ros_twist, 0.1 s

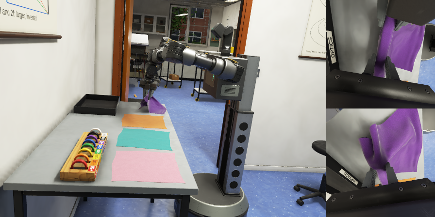R 544 -49 94, 16 19 -97, -97 22 -12, 26. L 564 37 94, 6 -25 -97, -97 22 -12, 25. Base. Camera 641 1766 464, -11 -96 -25, -99 9 9

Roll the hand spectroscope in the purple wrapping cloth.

right_twist: {linear: {x: 0.072, y: -0.024, z: 0.091}, angular: {x: -0.01, y: -0.08, z: 0.15}}
right_gripper: {position: 0.021}
left_twist: {linear: {x: 0.060, y: -0.021, z: 0.087}, angular: {x: 0.00, y: -0.08, z: 0.16}}
left_gripper: {position: 0.021}
cmd_vel: {linear: {x: 0.000, y: 0.000}, angular: {z: 0.00}}
